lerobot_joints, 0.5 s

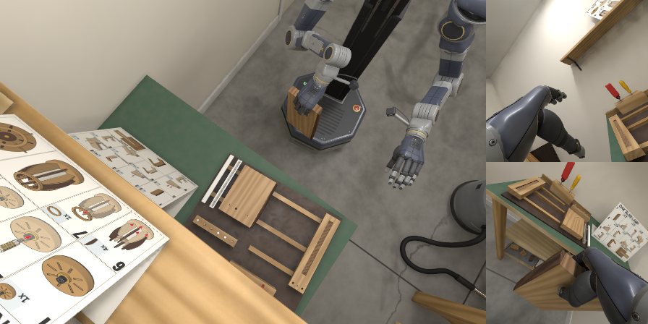R joints 12 22 -49 116 -10 -105 44, 434 -79 987, -1 1 -100, 98 -18 -1, 22, tips 14 24 124, 21 61 126, 4 61 125, -13 60 122, -27 59 109. L joints 77 27 -80 113 -5 -28 31, 580 249 1123, 82 0 -58, -58 0 -82, 96, tips 15 12 123, 21 -106 124, 4 -106 125, -13 -107 122, -28 -104 102. Torso joints 656. Base. Camera 974 -68 2103, -21 -11 -97, -48 88 0
{"right_j1.pos": 12.2, "right_j2.pos": 22.2, "right_j3.pos": -49.0, "right_j4.pos": 115.8, "right_j5.pos": -10.3, "right_j6.pos": -105.0, "right_j7.pos": 44.1, "right_grip.pos": 23, "right_thumb_x.pos": 14.4, "right_thumb_y.pos": 24.2, "right_thumb_z.pos": 124.4, "right_index_x.pos": 20.8, "right_index_y.pos": 61.1, "right_index_z.pos": 125.5, "right_middle_x.pos": 3.6, "right_middle_y.pos": 60.7, "right_middle_z.pos": 125.5, "right_ring_x.pos": -12.9, "right_ring_y.pos": 60.3, "right_ring_z.pos": 121.6, "right_little_x.pos": -26.7, "right_little_y.pos": 59.3, "right_little_z.pos": 108.6, "left_j1.pos": 77.0, "left_j2.pos": 26.9, "left_j3.pos": -79.9, "left_j4.pos": 113.5, "left_j5.pos": -4.9, "left_j6.pos": -27.6, "left_j7.pos": 30.6, "left_grip.pos": 100, "left_thumb_x.pos": 15.0, "left_thumb_y.pos": 12.0, "left_thumb_z.pos": 123.1, "left_index_x.pos": 21.1, "left_index_y.pos": -105.7, "left_index_z.pos": 124.2, "left_middle_x.pos": 4.0, "left_middle_y.pos": -106.2, "left_middle_z.pos": 125.3, "left_ring_x.pos": -12.5, "left_ring_y.pos": -106.9, "left_ring_z.pos": 121.5, "left_little_x.pos": -28.1, "left_little_y.pos": -104.4, "left_little_z.pos": 102.2, "t1.pos": 655.6, "forward.pos": 0.0, "left.pos": 0.0, "turn_left.pos": 0.0}

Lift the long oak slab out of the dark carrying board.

{"right_j1.pos": 29.2, "right_j2.pos": 41.2, "right_j3.pos": -76.3, "right_j4.pos": 116.0, "right_j5.pos": 8.7, "right_j6.pos": -106.3, "right_j7.pos": 64.9, "right_grip.pos": 7, "right_thumb_x.pos": 14.6, "right_thumb_y.pos": 64.3, "right_thumb_z.pos": 107.3, "right_index_x.pos": 19.9, "right_index_y.pos": 38.8, "right_index_z.pos": 116.0, "right_middle_x.pos": 3.9, "right_middle_y.pos": 51.9, "right_middle_z.pos": 121.1, "right_ring_x.pos": -12.2, "right_ring_y.pos": 56.3, "right_ring_z.pos": 119.9, "right_little_x.pos": -26.3, "right_little_y.pos": 56.2, "right_little_z.pos": 107.8, "left_j1.pos": 77.3, "left_j2.pos": 26.9, "left_j3.pos": -80.0, "left_j4.pos": 113.7, "left_j5.pos": -4.7, "left_j6.pos": -27.7, "left_j7.pos": 30.6, "left_grip.pos": 100, "left_thumb_x.pos": 15.0, "left_thumb_y.pos": 11.9, "left_thumb_z.pos": 123.1, "left_index_x.pos": 21.1, "left_index_y.pos": -105.6, "left_index_z.pos": 124.2, "left_middle_x.pos": 4.0, "left_middle_y.pos": -106.2, "left_middle_z.pos": 125.3, "left_ring_x.pos": -12.6, "left_ring_y.pos": -106.9, "left_ring_z.pos": 121.5, "left_little_x.pos": -28.2, "left_little_y.pos": -104.4, "left_little_z.pos": 102.2, "t1.pos": 655.4, "forward.pos": 0.2, "left.pos": -0.1, "turn_left.pos": 0.0}
